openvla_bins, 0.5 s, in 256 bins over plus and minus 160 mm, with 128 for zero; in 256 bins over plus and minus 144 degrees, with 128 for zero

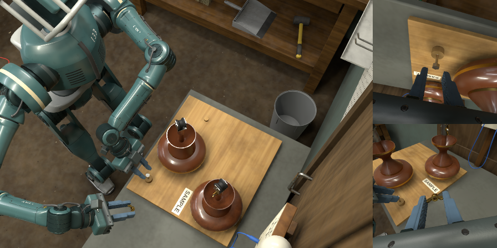R -175 259 1180, 81 -1 59, 42 71 -57, 30. L -144 165 1351, 50 63 60, 50 -77 39, 27. Camera 1365, 0 -46 -89

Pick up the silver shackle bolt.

128 128 128 128 128 128 49 134 136 135 128 128 128 55
